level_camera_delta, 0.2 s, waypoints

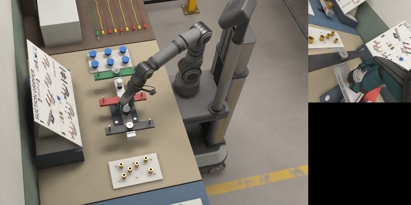R -55 1541 1025, 1 100 0, -80 1 -60, 35, tips 14 17 105, 20 64 105, 5 64 105. Base. Camera 2491, 4 82 57, 100 -5 0

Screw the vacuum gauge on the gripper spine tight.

R500501500501561500485t500512498i499493499m500494499 B500500500
